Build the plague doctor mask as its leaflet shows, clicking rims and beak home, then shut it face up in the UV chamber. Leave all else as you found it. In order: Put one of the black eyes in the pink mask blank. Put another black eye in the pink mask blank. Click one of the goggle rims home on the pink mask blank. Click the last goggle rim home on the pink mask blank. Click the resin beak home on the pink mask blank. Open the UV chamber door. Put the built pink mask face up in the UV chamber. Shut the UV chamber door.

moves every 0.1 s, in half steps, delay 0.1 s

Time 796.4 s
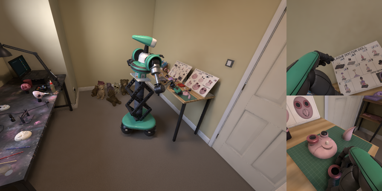C530 R639696614534587536572500431022t517521607i517573608m506543574r491540566l479539559e556649543 L582619752567574507434563458096t515512623i521394624m504394625r487393622l472396602e456633735

Rt500502500i500495500
Rt500498500i500499500
Rt500500499i500498499m500500498r500501498l500500499
Rt500501499m500500497r500500497l500500497
Rt500504499i500497499m500500497
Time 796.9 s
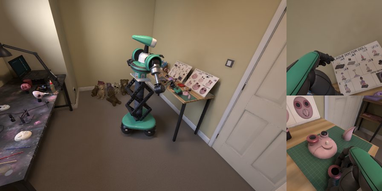C530 R639696614535587536572500431020t516521606i517569608m506543573r491540564l479539558e556649543 L582619752567574507434563458096t515512623i521394624m504394625r487393622l472396602e456633735

Rm500500497r500500497
Ri500497499m500500497r500500497l501501498
Ri501496499m500500497
R500484500m500500497r499501498l500501498
R500462500
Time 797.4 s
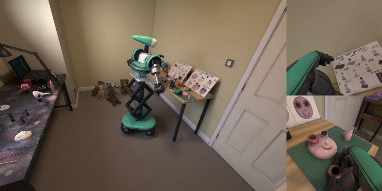C530 R639696614534587536572500431018t517523606i517569608m506543569r491540561l479540555e556649543 L582619752567574507434563458096t515512623i521394624m504394625r487393622l472396602e456633735

R512450496500490500500
R528452488500476500500
R537458484500466500500e529444452
R541464484500464500500e531436451
R541468484500462500500
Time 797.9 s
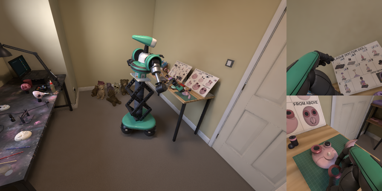C530 R645683611526587542585500447018t517523606i517569608m506543567r490541560l478540554e561639534 L582619752567574507434563458096t515512623i521394624m504394625r487393622l472396602e456633735

R541468484502462499500
R541468484502462499500
R543468483502462499500
R541468484501462502500
R542468486501462502500
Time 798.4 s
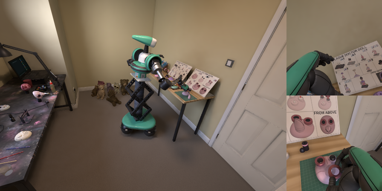C530 R654677608512587548597500476018t517523606i517569608m506543567r490541560l478540554e569621526 L582619752567574507434563458096t515512623i521394624m504394625r487393622l472396602e456633735

R542470486502462499500
R541474484502462499500
R541484484500462500500
R543496483500464500500
R540510487502464499500
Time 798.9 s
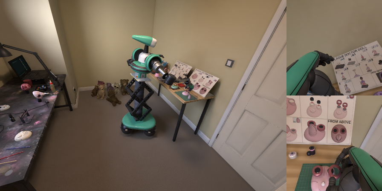C530 R664671604495587549600500510018t517523606i517569608m506543567r490541560l478540554e577614527 L582619752567574507434563458096t515512623i521394624m504394625r487393622l472396602e456633735

R537520488502464499500
R530520492502468499500
R521516494500476500500t501501500i500496499m500501499r500501499l500501499
R512508496499486498500
hold
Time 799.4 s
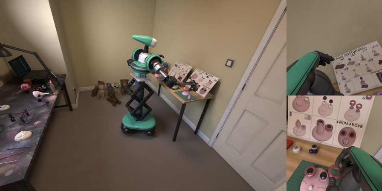C530 R672675601482586547594500535018t517523607i517569608m506544566r490541559l478541554e582623535 L582619752567574507434563458096t515512623i521394624m504394625r487393622l472396602e456633735

hold
Ri500497499
Rm500500501r500500501l501499501
R498504505
R495516516m500500502
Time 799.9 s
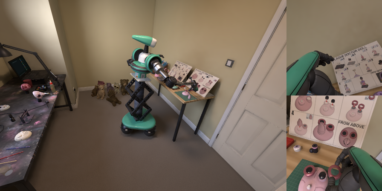C530 R672675601482587546593500536018t518523607i517569608m506544566r490542559l478541554e582624535 L582619752567574507434563458096t515512623i521394624m504394625r487393622l472396602e456633735

R489528528
R485538537
R486540538
R490538525
R496530511
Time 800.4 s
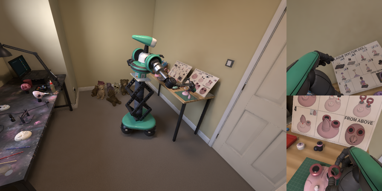C530 R669683609482587547593500536018t518523607i517569608m506544568r490542560l479540554e581629539 L582619752567574507434563458096t515512623i521394624m504394625r487393622l472396602e456633735

R498524501
R498518501
hold
hold
hold
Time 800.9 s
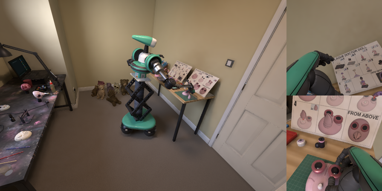C530 R669688610482587547593500536019t518523607i517569608m506544568r490542560l479540554e581630540 L582619752567574507434563458096t515512623i521394624m504394625r487393622l472396602e456633735

Rt499500499i500498499
Rt499500500i500499500
Rt500499500i500501500
Rt500499500i500502500
Rt500498500i500502500
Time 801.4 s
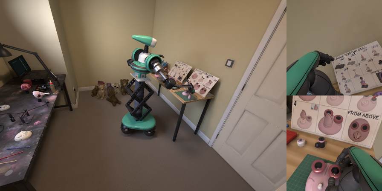C530 R669688610482587546593500536021t518522607i517571608m506544568r490542560l479540554e581630540 L582619752567574507434563458096t515512623i521394624m504394625r487393622l472396602e456633735

Rt500497500i500503500
Rt500497500
Rt499499500i499502500m500500502r500500502l500500502
R500496500m500499504l500499502
R500484500m500499505l500499504
R499474498r500500502
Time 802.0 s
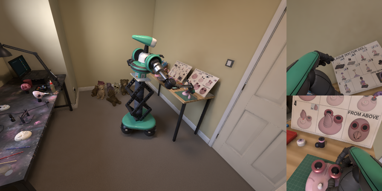C530 R669687610482587547593500536024t517519607i516574608m506543572r490541562l478539557e581630540 L582619752567574507434563458096t515512623i521394624m504394625r487393622l472396602e456633735

R499480498m500500502r500500502
R498494501501500502500r500500502l501500501
R500500500m500500501r500500502
Rl500500501
Rt500503500i501496500r500499502
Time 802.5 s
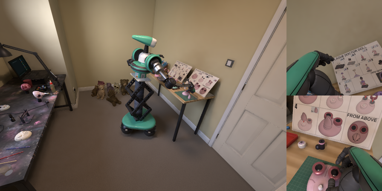C530 R669685609482587547593500536024t517519607i516574608m506543574r490541565l479539559e581629539 L582619752567574507434563458096t515512623i521394624m504394625r487393622l472396602e456633735

Rt501509500i501495500
Rt500505500
Rt500503500i500495500
Rt500501500i500495500
hold
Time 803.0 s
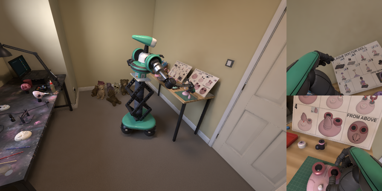C530 R669685609482586547593500536014t517526607i517566608m506543574r490540566l478539560e581629539 L582619752567574507434563458096t515512623i521394624m504394625r487393622l472396602e456633735

Rt500502500i500498500
hold
Rt500503498i501495498m500500499r500500499l501500499
Rt500502500i500499500m500501500r500499500l501500500
Rt500503499i500497499m500500499r500500499l501500499
Rt500500501i499503501m500500501r500500501l500500501
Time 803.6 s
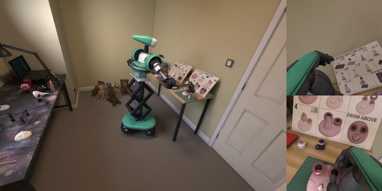C530 R669685609482586547593500536008t517530606i518563607m506543574r490540566l479539559e581629539 L582619752567574507434563458096t515512623i521394624m504394625r487393622l472396602e456633735

hold
hold
R500502500
R500508500
R500514500
R498518501
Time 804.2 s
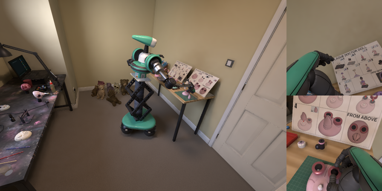C530 R669685609482586547593500536010t518529606i518565607m506543574r490540566l479539560e581629539 L582619752567574507434563458096t515512623i521394624m504394625r487393622l472396602e456633735

R497524499
R497530499i500500501
R497534499
hold
Rt497499502
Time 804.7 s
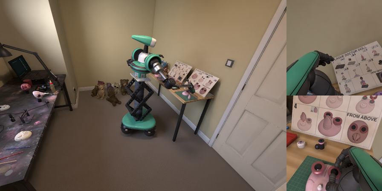C530 R669686609483586548593499536009t520530605i518564606m506543574r490540566l479539560e581630540 L581619752567574507434563458096t515512623i521394624m504394625r487393622l472396602e456633735

Ri499501503
R496526500t496499502
R496514500t495499502e502494495
R496502500i499502503
R496496500t495499502i499502503
R497492499i499502503
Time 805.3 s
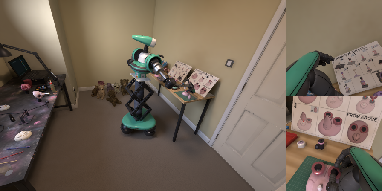C530 R669686610482587547593500536009t517530606i518564608m506543574r490540566l479539560e582628539 L582620752567574507434563458096t515512623i521394624m504394625r487393622l472396602e456633735

hold
R500496500t500499500i500501500
Rt502500499i500499498
Rt503500499
R499494498500502500500t502498499i500502498
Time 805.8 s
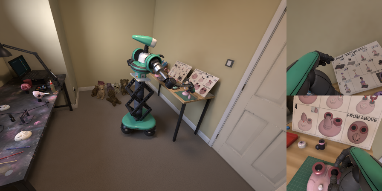C530 R669685609482586547593500536011t516529607i517565609m506543574r490540566l479539560e582628539 L582619752567574507434563458096t515512623i521394624m504394625r487393622l472396602e456633735

R496480496502506499500t500492501i499508499
R492468488504512498500t499489501i499512499
R485470479507522496500t498491502i499510500
R479476472510532497500t499494500
R478480469512536496500
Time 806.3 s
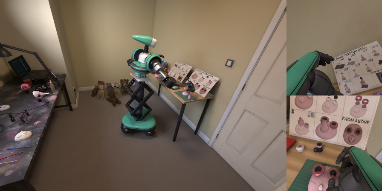C530 R667679606489585552597497524027t516518608i516577607m506543574r490540566l479539560e577620530 L582619752567574507434563458096t515512623i521394624m504394625r487393622l472396602e456633735

R476480470513536496500t500498499
R475480472514536497500
R474480475513534498500
R473480478513534498500
R473482473514536497500
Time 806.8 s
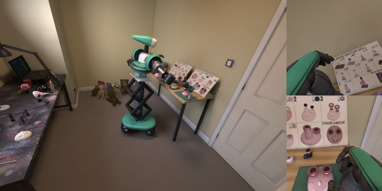C530 R661673600510579561600493493029t515516607i516578608m506543574r490540566l479539560e568611521 L582619752567574507434563458096t515512623i521394624m504394625r487393622l472396602e456633735

R476482465514540497500
R475482463512540496500
R474482466512538496500e414576521
R474484471513538498500
R475490472513538498500
